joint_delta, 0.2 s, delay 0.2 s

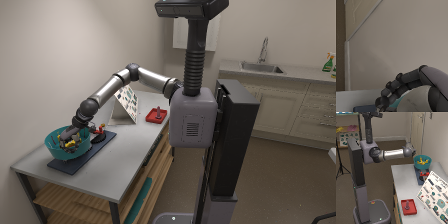R joints 106 33 66 102 -112 -47 57, 540 8 161, 0 0 -100, 90 43 0, 11, tips 13 27 104, 20 50 105, 5 50 105, -9 35 47. Torso joints 791. Base. Camera 136 623 688, 0 -88 -47, -100 -1 3

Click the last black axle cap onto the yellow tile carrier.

R522577508388674522234489t501513496i498494498m499494497r500500500 B500500500
